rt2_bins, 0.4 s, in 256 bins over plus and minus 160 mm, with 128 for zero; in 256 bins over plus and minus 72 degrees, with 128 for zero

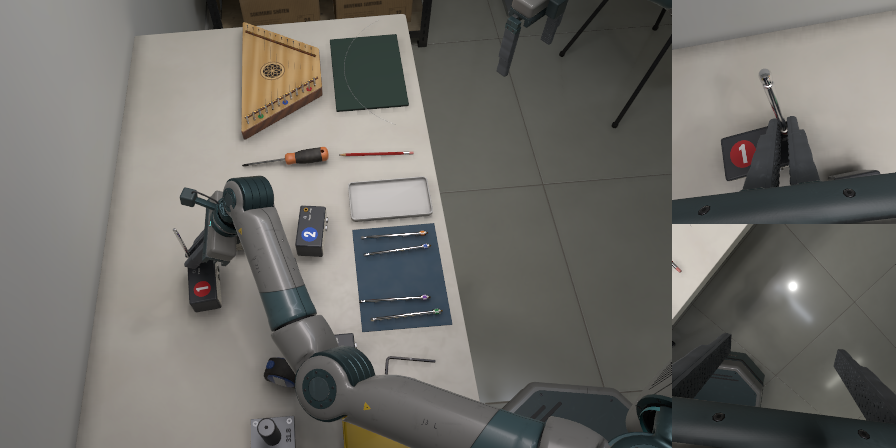R 721 -334 213, 0 0 -100, 0 -100 0, 128. L 858 456 74, 35 45 -82, 80 -61 1, 10. Camera 228 550 1126, 41 -30 -86, -64 -77 -4

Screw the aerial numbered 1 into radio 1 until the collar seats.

0 128 128 128 128 128 128 0 127 129 128 128 128 69 255
